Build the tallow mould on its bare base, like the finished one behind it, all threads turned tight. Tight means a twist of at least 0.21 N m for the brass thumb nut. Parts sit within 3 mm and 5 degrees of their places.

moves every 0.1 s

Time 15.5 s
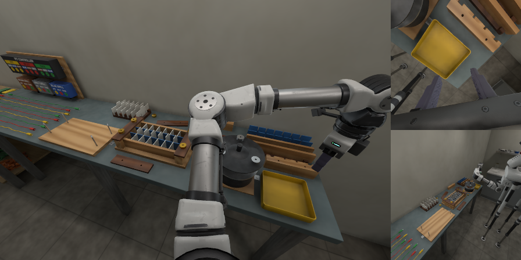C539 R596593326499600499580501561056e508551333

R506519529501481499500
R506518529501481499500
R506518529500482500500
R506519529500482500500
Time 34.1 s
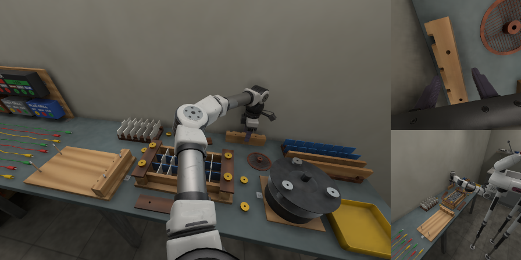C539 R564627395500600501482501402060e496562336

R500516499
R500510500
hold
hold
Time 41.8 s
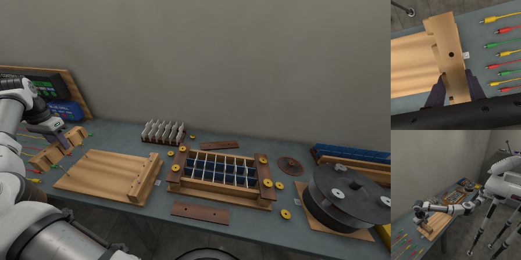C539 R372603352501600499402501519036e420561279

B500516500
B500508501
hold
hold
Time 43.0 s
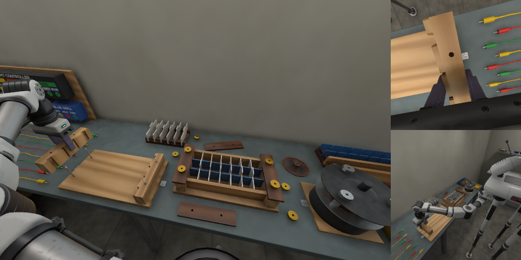C539 R376604352500600499402501518036e418562274

R508512499
R503510500
R500507500
R500506500
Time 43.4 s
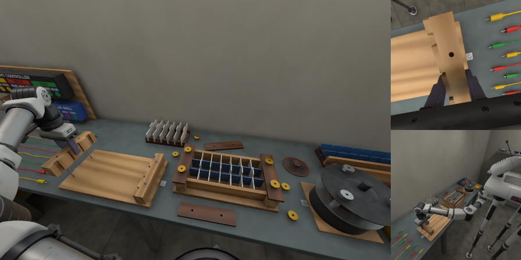C539 R379609352501600499402501518036e417564272

R500506500
R500506500
R500507499
R500507500
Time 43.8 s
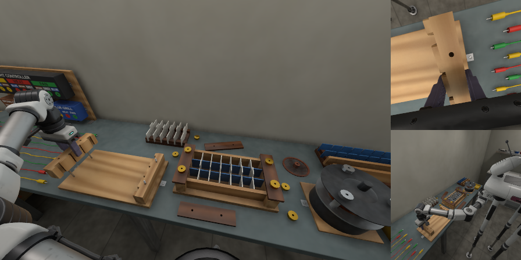C539 R379612352501600499402501519036e417565271

hold
hold
R500499500
hold
hold
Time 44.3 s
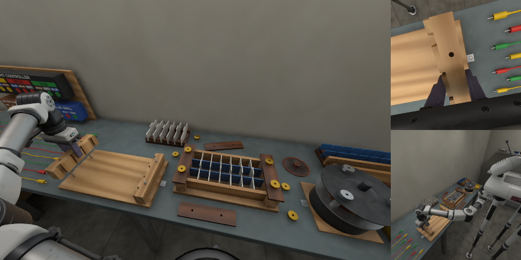C539 R379613352501600499402501518036e417566271

hold
R500508500
R500517499
R500524499
R500524500
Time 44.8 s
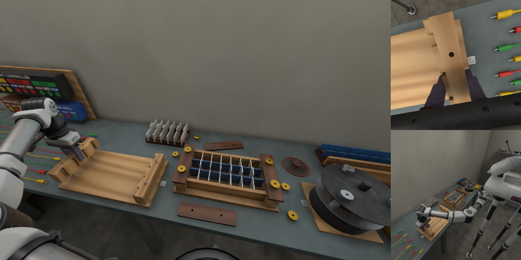C539 R379619351501600500402501519036e416569270

R500522500
R500517500
R500510500
hold
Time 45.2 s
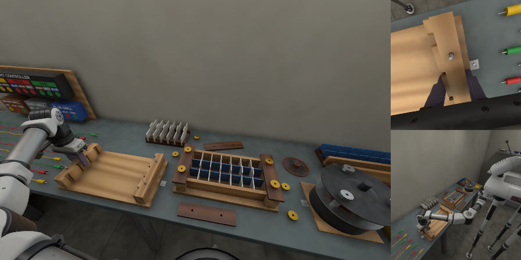C539 R379627351501600499402501518036e415573270

hold
R500500500500500500514
hold
hold
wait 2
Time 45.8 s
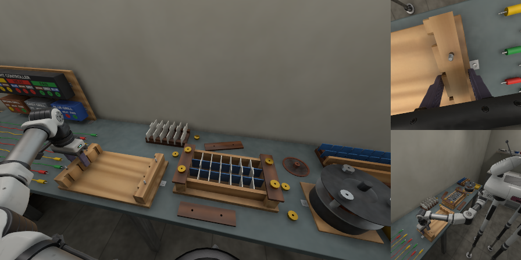C539 R379627352501600500402501518050e415573270

hold
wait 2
R501489500500500500476
R501477500
R501463500
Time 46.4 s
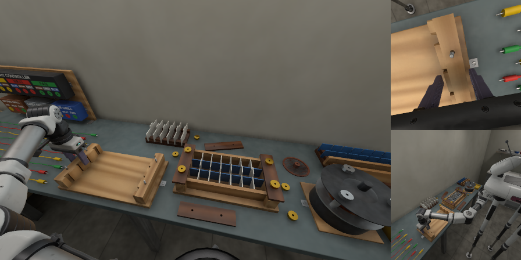C539 R379623351501600500402501518044e416571270

R504458500500501500500
R519459499500504500500
R537467498500507500500
R551480498500509500500
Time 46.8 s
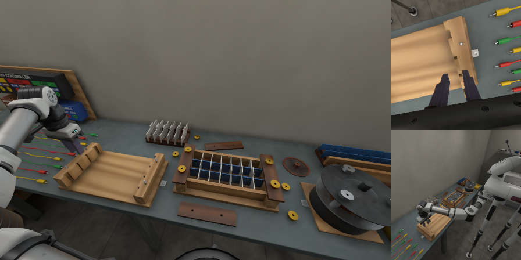C539 R386607351500600500403500524026e416563268

R542493498499508499500
R522500499
hold
hold
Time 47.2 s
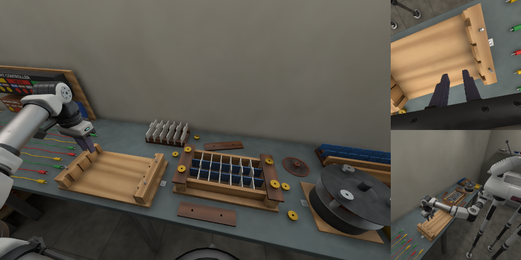C539 R397605351501600499405501530026e416561265

R512500499500502500500
R526499499500505500500
R540498498500508500500
R548498498500509500500
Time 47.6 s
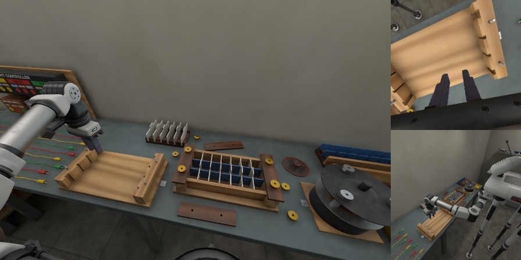C539 R407604350500600499407501536026e416561263

R554498497500510500500
R556497497500511499500
R557497497500511499500
R557497497499511499500
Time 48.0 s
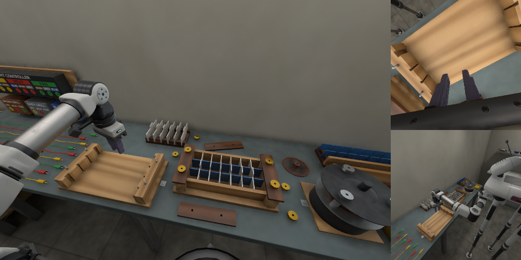C539 R429603349500600500413500550026e416559262

R557498497499511499500
R557498497500511499500
R557498497500511500500
R557497497500511500500
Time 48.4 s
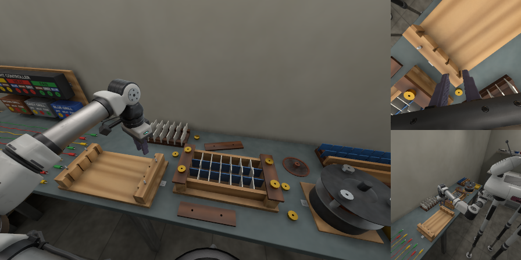C539 R453602348500600499422500563026e417557267

R557497497500510499500
R556497497500510499500
R556497497500511499500
R557497497500511500500
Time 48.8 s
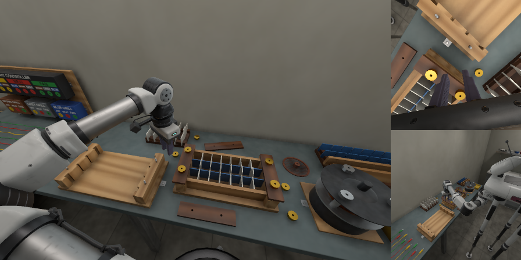C539 R477600347500600500433500574026e421555277

R557497497500511500500
R557497497500511499500
R556497496500511499500
R556497496500511500500
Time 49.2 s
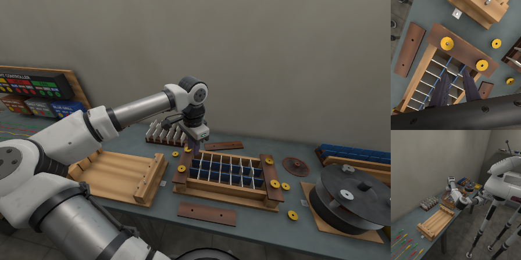C539 R500599345500600500446500584026e429551292

R556497496500511500500
R556498496500510499500
R556498495500510499500
R556498494500511500500
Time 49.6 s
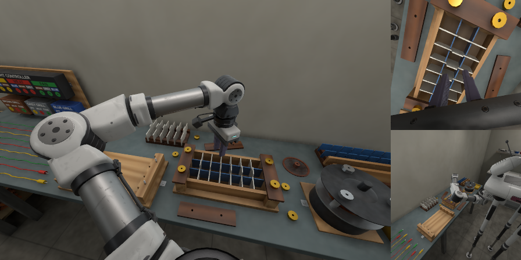C539 R524598344500600500459500591026e442548307

R556497494500511500500
R556497494500511500500
R556497495500511499500
R557498495500511499500e547509531
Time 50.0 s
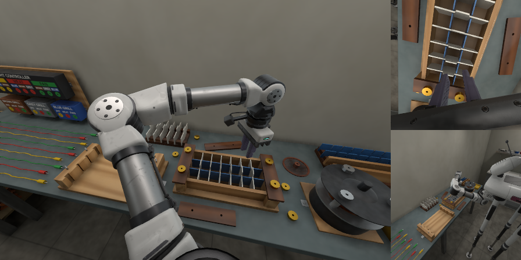C539 R547597341499600499475501597026e461545320

R557498495500510499500e550516531
R557498494500511500500e552510525
R556497494500511500500
R556497494500511500500
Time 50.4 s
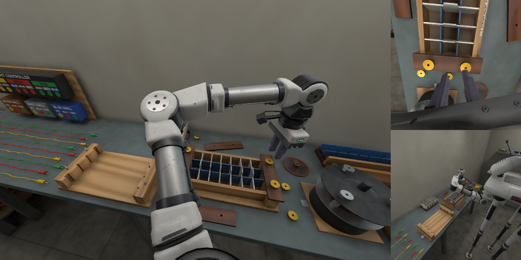C539 R571596339499600499490501599026e482549330

R556497495501510499500
R556497495501511499500
R556497495500511499500
R556497494500511500500
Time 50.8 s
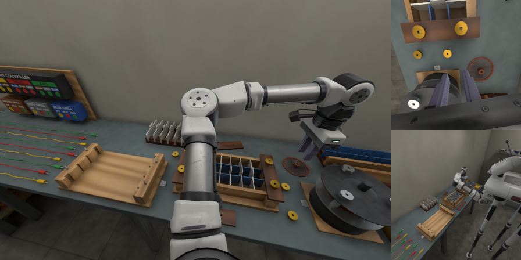C539 R594595337499600499506501600026e506548333

R553498495500510500500
R548497495501509499500
R537498497501507499500
R526498498500505499500
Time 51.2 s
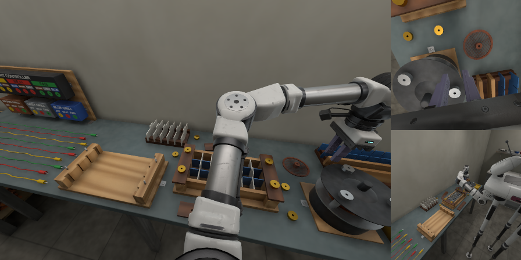C539 R612594335499600499518501598026e526549330

R513500499
R505500500
hold
hold
hold
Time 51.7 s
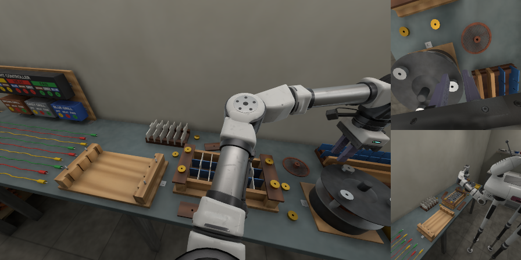C539 R618594334499600499520501598026e529550329

B501496500
B503490500
B506482500
B508476500
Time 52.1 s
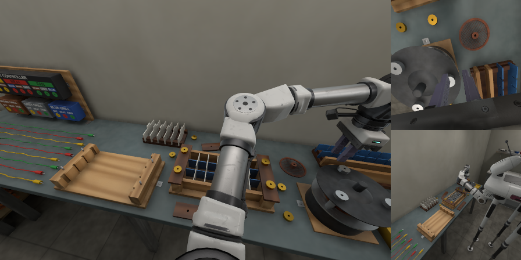C539 R618594334500600499520501598026e528550329

B510470500
R500500500 B511465500
B512461500
B513459500
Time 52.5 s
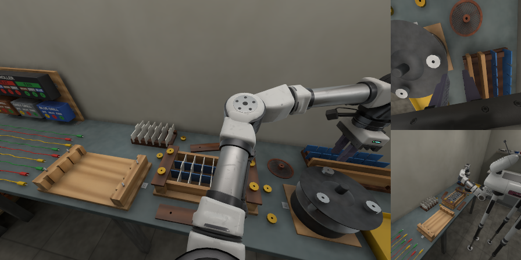C539 R617594334500600499520501598026e527550329

B513458501
B513459501
B512461500
B511465500
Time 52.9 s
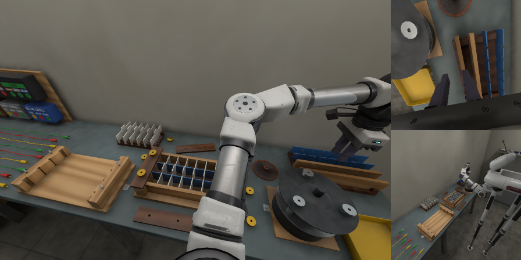C539 R617594334499600499520501598026e527550329

B510469500
B508475500
B506481500
B504488500
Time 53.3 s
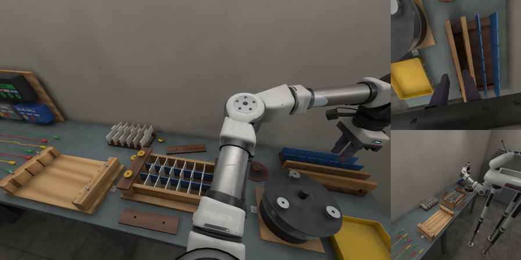C539 R617594334499600499520501598026e528550329

hold
hold
hold
hold
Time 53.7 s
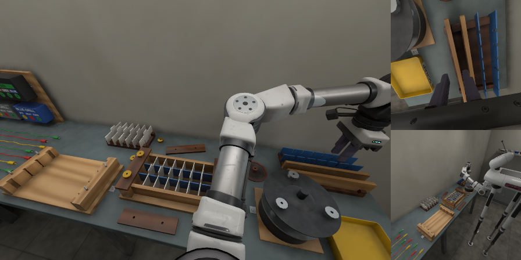C539 R617594334500600499520501598026e529550329

hold
R506511499
R511523497
R517536495
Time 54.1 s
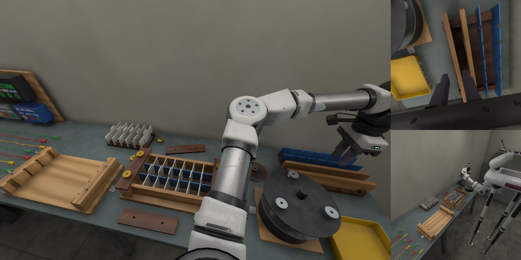C539 R620600334499600499520501598026e531552329

R518543495500501500500
R512542497
R505538499
R501530500
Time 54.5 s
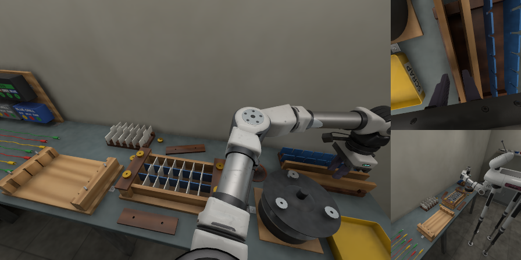C539 R625617332499600499521501598026e535560330

R500524500
R500520500
R500518500
R500511500
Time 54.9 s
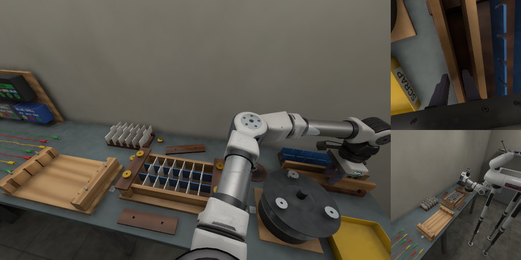C539 R625625332500600499521501598026e535564331

hold
hold
hold
R500500500
R500500500500500500474
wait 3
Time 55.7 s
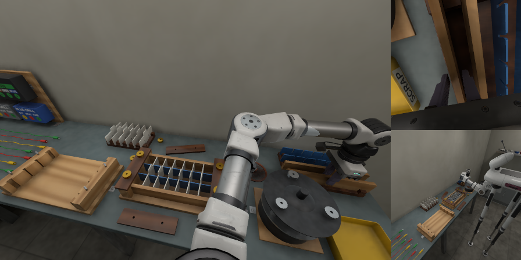C539 R625626332500600499521501598025e535565331

hold
hold
hold
hold
R500489500
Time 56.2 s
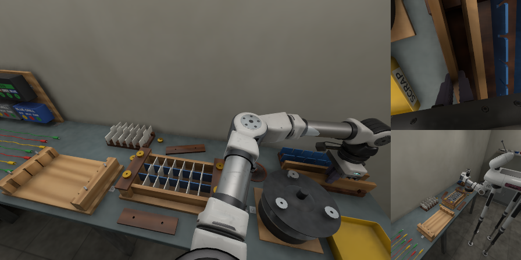C539 R625626332500600499521501598011e535565331

R500476500
R500462500
R499454500
R491450502
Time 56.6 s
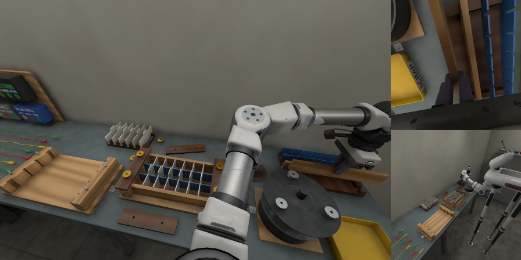C539 R624609332500600499521501598011e535558330

R479454503
R462470507
R449488510
R442498511
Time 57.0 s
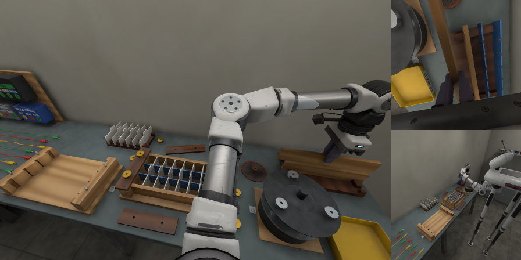C539 R608599336500600499521501598011e521551331

R441501511
R442501511
R442501511
R441500510
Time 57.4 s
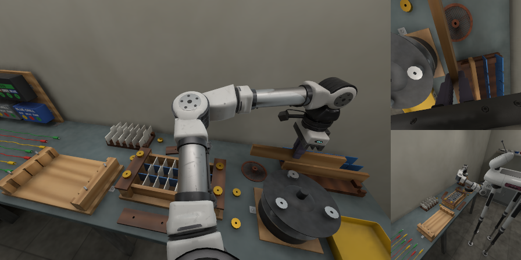C539 R584599340501600499521500598011e497551333

R441500510500499501500
R442500510
R442500509
R441500507
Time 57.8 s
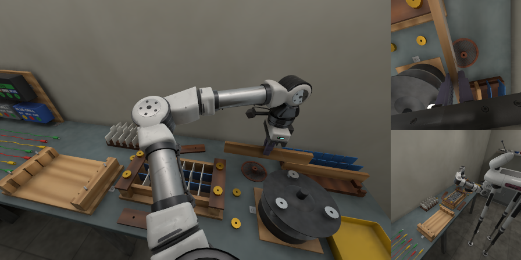C539 R562598344500600500521500598011e474552329

R441500506e449510481
R442500504
R442500503
R441500502
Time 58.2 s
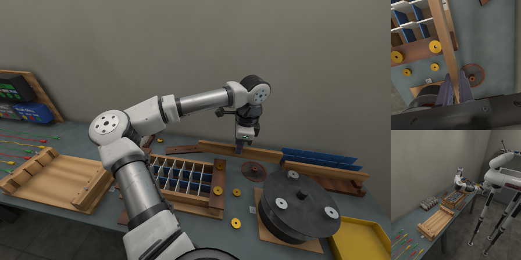C539 R535599346500600500521500598011e453556319

R441499502e456501464
R441499502e460493459
R441499502e463497459
R441500502499499500500e466506461
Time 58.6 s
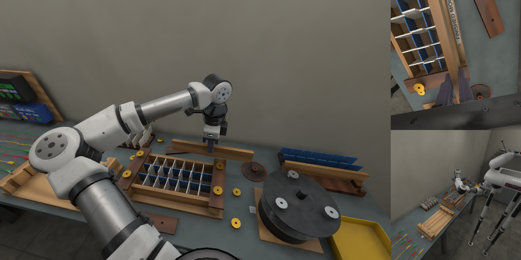C539 R510598346500600500521500598011e436556303

R442500501e470502459
R442500500e474494455
R442499498e477497456
R441499496
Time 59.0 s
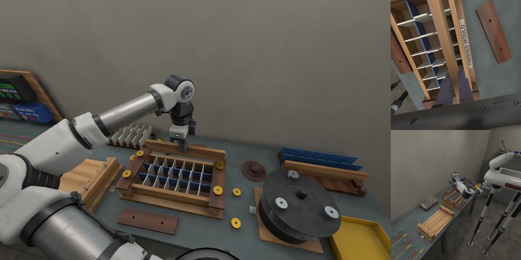C539 R486598346501600500520500598011e424556286

R441500495e483500458
R441500494e487492456
R442499493e489497460
R442499493e490507466
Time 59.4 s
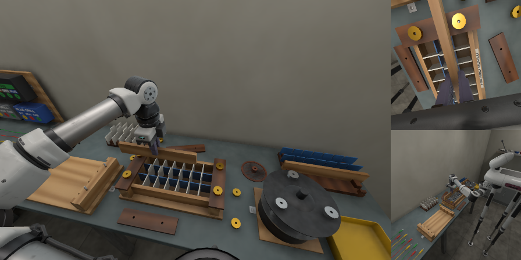C539 R464598344501600500520500598011e418556268

R442500493e492507468
R441500493e497493468
R441499493e499490471
R442499492
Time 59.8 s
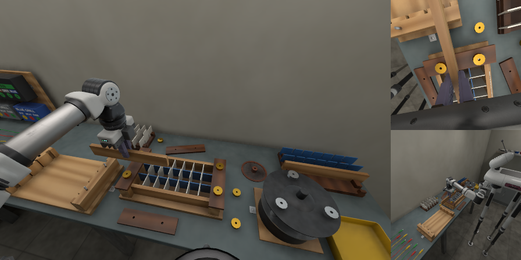C539 R437598340501600500520500598011e416556255

R442500491
R442500489500499500500
R443499487
R443499486
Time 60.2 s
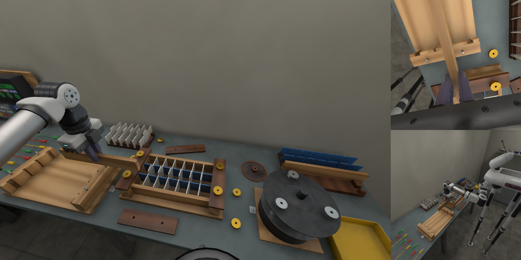C539 R413599335502600500519500598011e415558248

R443500485
R443500485
R443499485
R443499485
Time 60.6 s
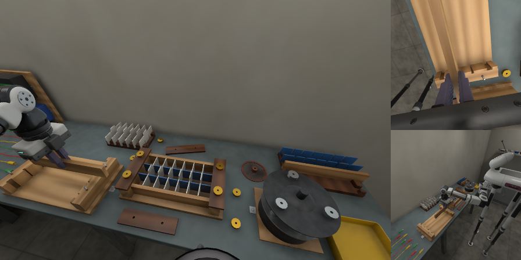C539 R389599329502600500519500598011e415560245

R444499485
R446499486
R451499487
R461499490
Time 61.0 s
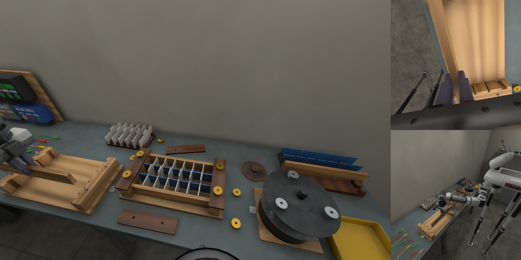C539 R368599322503600499519500598011e415561249

R473499494
R486499498
hold
R500499500
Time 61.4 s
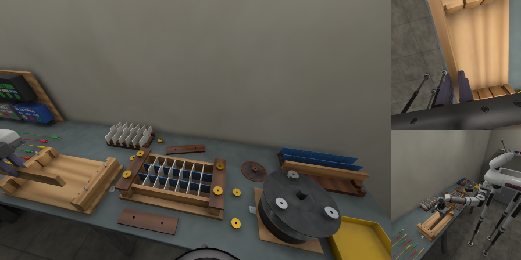C539 R362599321502600499519500598011e415560252

hold
R501501500
R504511500
R507521499
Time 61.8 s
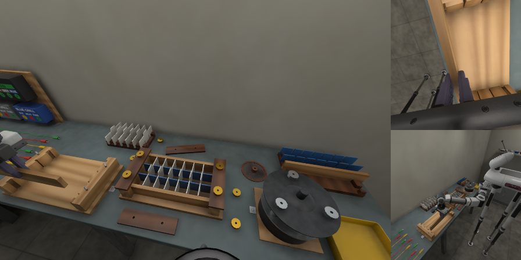C539 R363601321502600500519500598011e414561251

R508527498
R506526499
R503521499
R501515500
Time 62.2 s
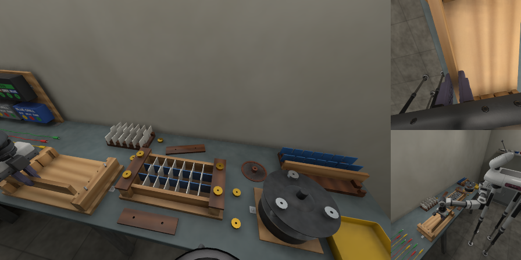C539 R366612321502600500519500598011e413566247

R500510500
R500508500
R500510500
R500513500
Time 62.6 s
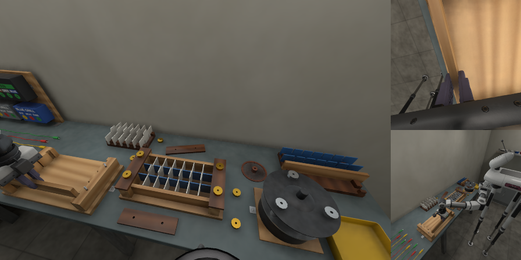C539 R365616321502600499519500598011e413569246

R501517500
R500519499
R500520499
R500519500
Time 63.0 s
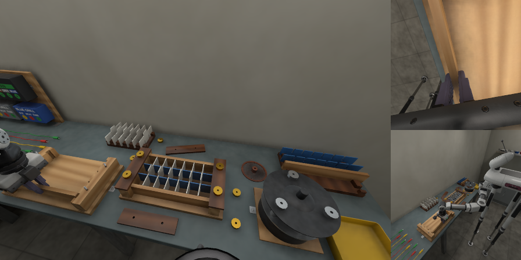C539 R366624321502600500519500598011e413572245

R500511500
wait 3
R500501500500500500515
hold
hold
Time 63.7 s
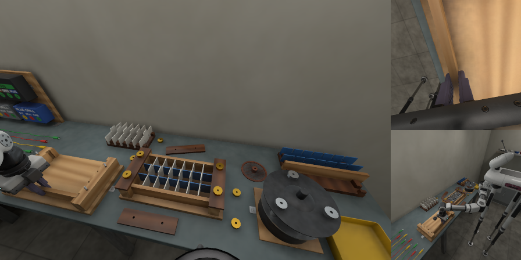C539 R366626321502600500519500598011e413574245

hold
hold
hold
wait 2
R500489501
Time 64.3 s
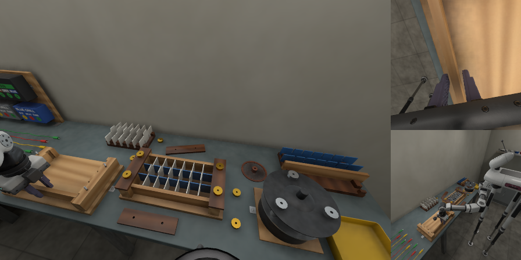C539 R366626321502600500519500598026e413574245

R501476500
R502462500
R506457501500498500500
R522463506500492500500
